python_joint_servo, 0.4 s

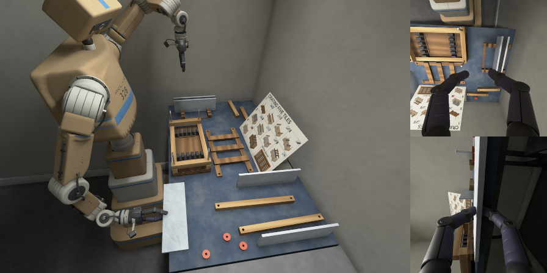R joints -30 23 -39 51 75 38 -112, 191 -426 5, 99 -9 -10, -10 1 -99, 3, tips 0 -10 145, 0 10 146. L joints 133 20 -111 94 -84 39 68, 385 203 394, 0 0 -100, 0 100 0, 36, tips 0 27 146, 0 -26 146. Torso joints 585. Base. Camera 263 -832 821, 18 71 -68, 97 -23 2
right.servo_j([-0.524, 0.404, -0.681, 0.884, 1.309, 0.659, -1.952])
right.gripper.move(0.003)
right.move_thumb(0.000, -0.010, 0.145)
right.move_index(0.000, 0.010, 0.146)
left.servo_j([2.327, 0.356, -1.934, 1.641, -1.460, 0.683, 1.193])
left.gripper.move(0.036)
left.move_thumb(0.000, 0.027, 0.146)
left.move_index(0.000, -0.026, 0.146)
torso.move(0.585)
base.move(0.000, 0.000, 0.000)

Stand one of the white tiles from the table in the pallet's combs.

right.servo_j([-0.644, 0.674, -0.836, 1.359, 1.226, 0.324, -2.183])
right.gripper.move(0.000)
right.move_thumb(0.000, 0.016, 0.130)
right.move_index(0.000, -0.026, 0.122)
left.servo_j([2.323, 0.358, -1.934, 1.646, -1.457, 0.678, 1.197])
torso.move(0.587)
